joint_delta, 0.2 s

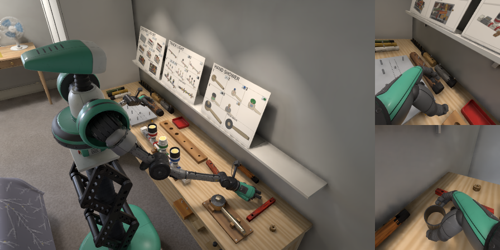R joints 32 17 15 37 -4 -20 67, 624 -489 32, 60 23 -77, 36 -93 0, 69, tips 15 5 124, 24 89 126, 6 89 125, -10 40 66, -21 39 60. L joints -10 17 15 105 -1 -41 87, 498 418 150, 73 -27 -63, -34 -94 0, 66, tips 15 -6 124, 24 -87 125, 7 -88 125, -10 -40 66, -21 -39 59. Torso joints 397. Base. Camera -154 -1060 1096, 44 69 -58, 84 -54 1

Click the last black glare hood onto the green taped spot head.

R512499502479486510506499t500500500i500500500m500500500r500500500l501500499 L499500500501500500500499t500500500i500500500m500500500r500500499l501500500 B500500500
